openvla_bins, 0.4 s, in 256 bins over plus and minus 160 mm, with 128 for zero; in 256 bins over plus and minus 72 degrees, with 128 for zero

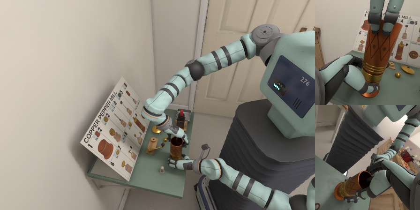R 82 157 801, 3 70 71, 93 25 -28, 48, tips 12 9 105, 20 70 105, 5 70 105. L 88 245 883, -27 -12 95, 93 -27 23, 47, tips 12 -11 104, 20 -70 105, 4 -70 105. Base. Camera 1686, -3 -71 -70

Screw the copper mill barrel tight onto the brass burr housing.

128 127 129 130 183 182 105 129 129 128 128 126 128 128 127 128 128 128 128 128 128 128 101 128 128 128 128 128 128 128 128 128 128 128 128
